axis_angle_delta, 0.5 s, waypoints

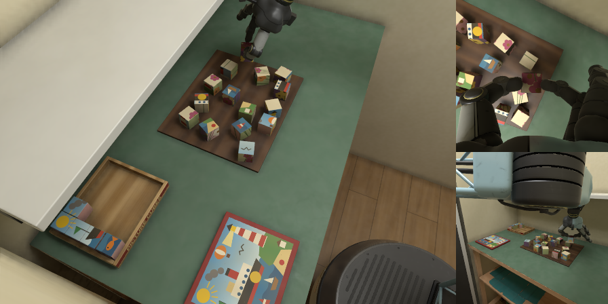R 860 -207 116, 39 19 -90, 50 -86 4, 32, tips 0 -29 158, 30 112 167, 0 26 160, -30 115 165. Camera 482 459 738, 29 -45 -84, -83 -56 1

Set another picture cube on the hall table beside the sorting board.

position: -8.3 13.0 -0.6; rotation: -0.01 0.01 1.00 26.9; gripper: 1.7; thumb: 0.0 0.1 -0.1; index: 0.0 -0.1 0.1; middle: 0.0 -0.3 -0.1; ring: 0.0 0.2 -0.2
